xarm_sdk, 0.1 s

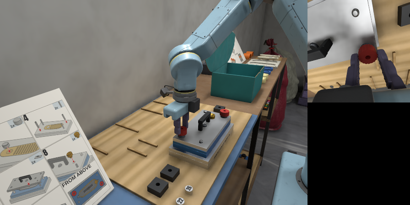R 450 66 106, 0 0 -100, 10 100 0, 31. Camera 194 570 432, 54 -74 -40, -82 -57 -5
arm.set_servo_cartesian([449.8, 65.7, 106.4, -179.9, -0.2, 174.4])
arm.set_gripper_position(367)

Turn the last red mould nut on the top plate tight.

arm.set_servo_cartesian([443.8, 68.4, 106.4, -179.9, -0.2, 150.8])
arm.set_gripper_position(307)
